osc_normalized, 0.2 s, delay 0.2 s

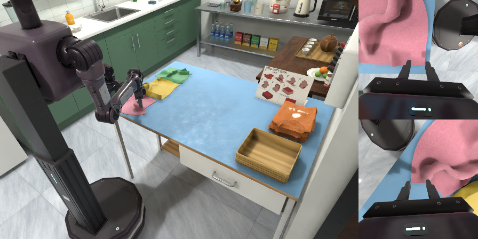R 445 -116 871, 0 0 -100, 77 64 0, 41. L 426 78 871, 0 0 -100, -98 21 0, 38. Base. Camera -499 -964 1739, 66 40 -63, 48 -88 -6

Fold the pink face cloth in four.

[0.010, -0.017, -0.073, 0.000, 0.002, -0.028, 0.32, 0.006, 0.012, -0.072, 0.001, 0.004, 0.026, 0.30, 0.000, 0.000, 0.000]
